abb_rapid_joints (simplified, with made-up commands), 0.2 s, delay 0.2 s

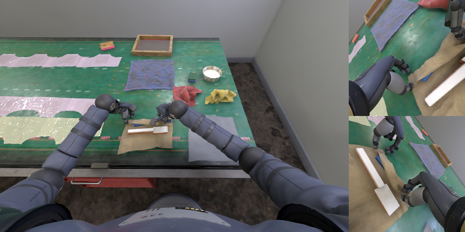R joints 35 9 -56 86 19 -65 24, 534 56 879, 1 0 -100, 84 55 1, 6, tips 15 35 125, 24 55 126, 6 57 126, -10 41 66, -21 39 60. L joints 22 31 -26 93 29 -74 17, 546 245 870, -17 3 -98, -98 13 18, 32, tips 15 -23 124, 24 -71 126, 6 -70 125, -10 -41 66, -21 -40 59. Torso joints 804. Base. Head 0 55. Camera 122 0 1505, 57 0 -82, 0 -100 0
T_ROB_R: MoveAbsJ [34.7,9.0,-55.9,86.2,18.9,-64.5,23.8], v10, fine, tool0;
T_ROB_R: g_MoveTo 5.6;
T_ROB_R: Set_thumb [15.3,35.3,124.6];
T_ROB_R: Set_index [24.1,54.7,126.2];
T_ROB_R: Set_middle [6.2,57.0,125.8];
T_ROB_R: Set_ring [-10.0,40.7,66.3];
T_ROB_R: Set_little [-21.3,38.8,59.6];
T_ROB_L: MoveAbsJ [21.9,30.5,-26.2,93.3,28.6,-74.2,17.2], v10, fine, tool0;
T_ROB_L: g_MoveTo 32.4;
T_ROB_L: Set_thumb [14.5,-23.1,124.3];
T_ROB_L: Set_index [24.2,-70.7,125.7];
T_ROB_L: Set_middle [6.2,-70.3,125.3];
T_ROB_L: Set_ring [-9.9,-40.8,65.7];
T_ROB_L: Set_little [-21.1,-39.6,59.4];
Set_torso [804.1];
Set_base [0.0,0.0,0.0];
Set_head [0.0,55.0];

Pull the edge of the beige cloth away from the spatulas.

T_ROB_R: g_MoveTo 0.0;
T_ROB_R: Set_thumb [14.8,44.1,124.7];
T_ROB_R: Set_index [23.6,46.7,124.2];
T_ROB_R: Set_middle [6.2,47.2,125.9];
T_ROB_R: Set_ring [-10.0,40.8,65.8];
T_ROB_R: Set_little [-21.0,38.8,59.6];
T_ROB_L: Set_thumb [14.7,-23.0,124.2];
T_ROB_L: Set_index [24.2,-70.8,125.7];
T_ROB_L: Set_little [-20.8,-39.5,59.5];
